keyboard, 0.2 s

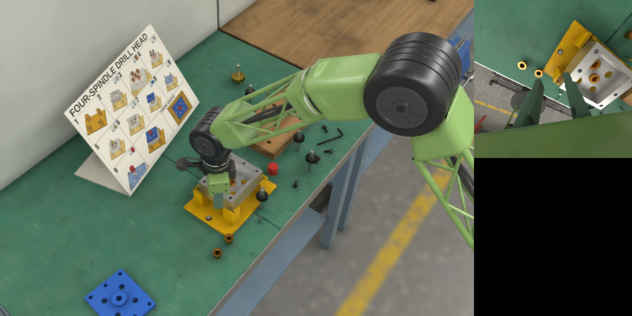R -48 1077 800, -1 100 0, -17 -1 99, 36. Base. Camera 1202, 0 75 66, 100 0 0

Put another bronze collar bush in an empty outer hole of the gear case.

> a3 f14 s47 q1
